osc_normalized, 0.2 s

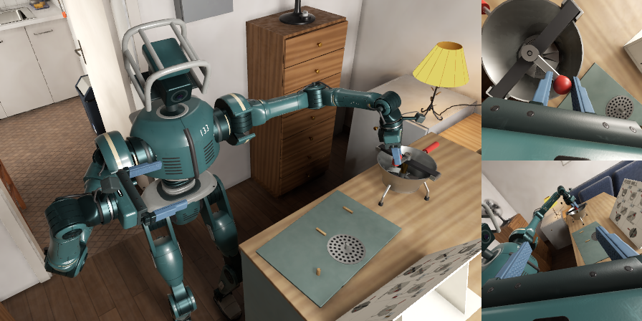R 424 -168 457, -8 99 -15, 97 4 -25, 110. L 441 617 201, 28 20 -94, 59 -81 0, 31. Base. Camera 1027 -327 978, -69 39 -61, 52 85 -4

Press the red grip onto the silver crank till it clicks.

[0.000, 0.000, 0.000, 0.000, 0.000, 0.000, -1.00, 0.002, 0.005, -0.003, 0.000, 0.000, 0.000, 0.23, 0.000, 0.000, 0.000]
